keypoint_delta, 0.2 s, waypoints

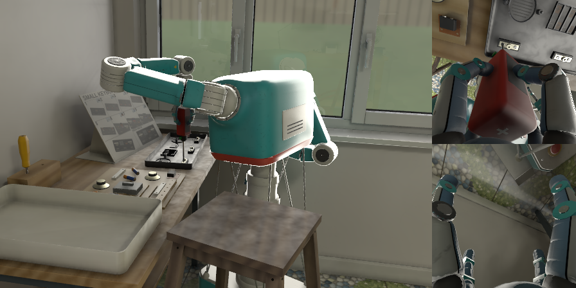R 225 738 1810, 0 100 -3, -88 2 48, 126, tips 0 -73 123, 72 0 123, 0 72 123, -72 0 123. L -116 376 1556, 1 100 2, -79 0 62, 35, tips 0 23 122, 25 0 122, 0 -25 122, -23 0 122. Base. Camera 1291, 1 29 96, 100 -3 0

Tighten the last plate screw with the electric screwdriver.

R500500500500500500500500500 L500504499512501491488500509t500465474i454500461m498547460r544500461 B500500500
